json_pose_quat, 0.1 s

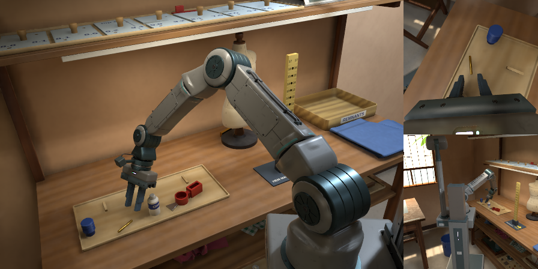R 578 -239 843, 22 42 -88, 89 -46 0, 31. Base. Camera 216 526 1533, 14 -86 -48, -99 -13 -6
{"arm": {"position": [0.578, -0.239, 0.843], "rotation": [0.127, -0.829, -0.504, -0.207], "gripper": 0.031}, "base": [0.000, 0.000, 0.000]}

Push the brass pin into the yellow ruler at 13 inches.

{"arm": {"position": [0.580, -0.236, 0.836], "rotation": [0.127, -0.830, -0.503, -0.207]}}
